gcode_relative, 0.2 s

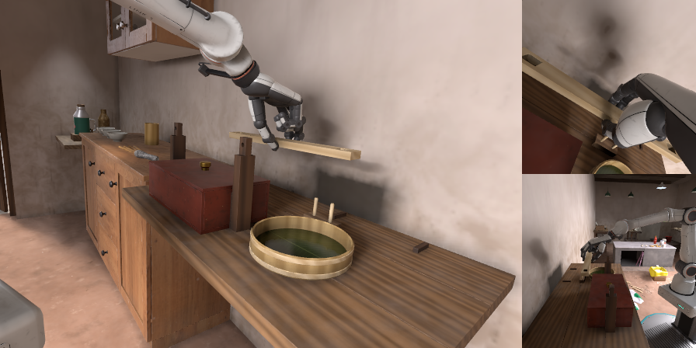R 683 -232 209, 21 -8 -97, 91 -34 23, 35, tips 24 70 171, 30 126 179, 6 127 178, -14 57 94, -30 55 85. Base. Camera -16 -585 307, 85 47 -22, 50 -86 8

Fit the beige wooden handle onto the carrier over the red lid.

G91 G1 X-11.0 Y44.3 Z17.2 A0.0 B0.0 C0.0 S20.2
